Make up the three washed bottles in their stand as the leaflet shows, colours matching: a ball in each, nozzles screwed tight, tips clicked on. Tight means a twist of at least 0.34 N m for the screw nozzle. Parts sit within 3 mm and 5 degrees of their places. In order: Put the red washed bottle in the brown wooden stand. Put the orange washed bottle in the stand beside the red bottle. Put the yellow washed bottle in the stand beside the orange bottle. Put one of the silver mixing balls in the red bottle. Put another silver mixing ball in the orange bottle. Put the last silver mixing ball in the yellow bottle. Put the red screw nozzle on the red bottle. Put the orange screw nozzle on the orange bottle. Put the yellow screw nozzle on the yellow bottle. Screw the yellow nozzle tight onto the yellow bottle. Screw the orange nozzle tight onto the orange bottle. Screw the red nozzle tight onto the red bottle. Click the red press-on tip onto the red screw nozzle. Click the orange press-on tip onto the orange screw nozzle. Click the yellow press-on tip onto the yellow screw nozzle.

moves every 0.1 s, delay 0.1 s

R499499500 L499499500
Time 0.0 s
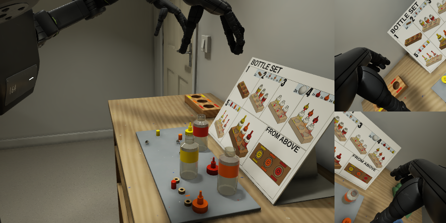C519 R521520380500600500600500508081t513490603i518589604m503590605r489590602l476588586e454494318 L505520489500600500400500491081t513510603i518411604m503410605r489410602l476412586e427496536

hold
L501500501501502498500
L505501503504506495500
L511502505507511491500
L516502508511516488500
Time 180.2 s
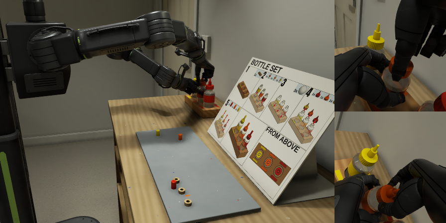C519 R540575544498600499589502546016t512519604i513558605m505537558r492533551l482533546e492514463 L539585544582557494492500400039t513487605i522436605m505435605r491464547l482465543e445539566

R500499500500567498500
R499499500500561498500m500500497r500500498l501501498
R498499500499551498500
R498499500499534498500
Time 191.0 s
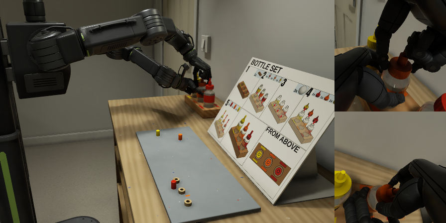C519 R540576544500600500598500478021t514516604i513561605m505539557r492534548l482535543e487514481 L539585545582557494492500400039t513486605i520436605m505435605r491464547l482465543e445539566

R499499499500455500500t499496500i500504500m500499502r500500503l500498502
R498499499500444500500t499497500m500498503l500499504e514497455
R498499499501437500500m500498504r500499503
R498499499501435500500t499500500m500499504r500500502l500500502
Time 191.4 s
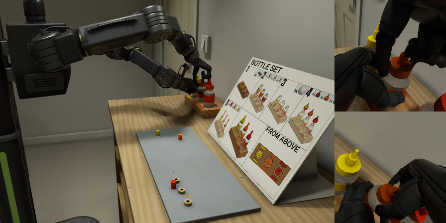C519 R539576544499600499594501535026t513513604i513565605m505537560r492534551l482533546e491512467 L539585545582557494492500400039t513486605i519436605m505435605r491464547l482465543e445539566

R499499500501434500500m500500504r500500502l500500501
R500499500501434500500m500500504r500500502l500500501
R500499500501434500500l500500501
R500500500502435500500r500500502l500500501
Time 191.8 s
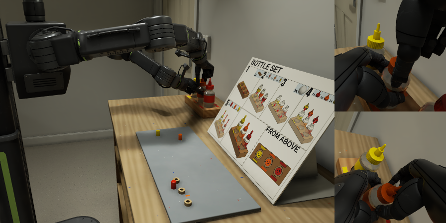C519 R539575544500600497545502589025t513513604i513565605m505536563r492533554l482533547e494522459 L539585545582557494493500400039t513486605i519435605m505435605r491464547l482465543e445539566

R499501500502440501500l501499503
R498501501502449501500
R496501501502466501500
hold
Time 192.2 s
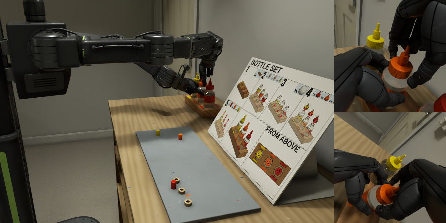C519 R540575544501600499487501599025t513513604i513565605m505536564r492533555l482532550e493531470 L539585545582557494493500400039t513486605i519436605m505435605r491464547l482465543e445539566

hold
Rm500501500
hold
Rm500501499
